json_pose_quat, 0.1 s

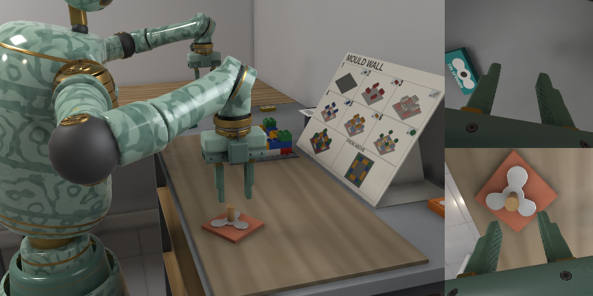R 346 -433 89, 0 0 -100, 99 -14 0, 41. L 560 366 115, 0 -1 -100, 99 -14 1, 41. Base. Camera 63 -1149 459, 32 88 -34, 93 -35 -3
{"right": {"position": [0.346, -0.433, 0.089], "rotation": [0.002, -0.755, -0.656, 0.002], "gripper": 0.041}, "left": {"position": [0.560, 0.366, 0.115], "rotation": [0.005, 0.754, 0.657, -0.001], "gripper": 0.041}, "base": [0.000, 0.000, 0.000]}

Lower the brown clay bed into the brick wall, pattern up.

{"right": {"position": [0.345, -0.424, 0.084]}, "left": {"position": [0.561, 0.366, 0.115]}}
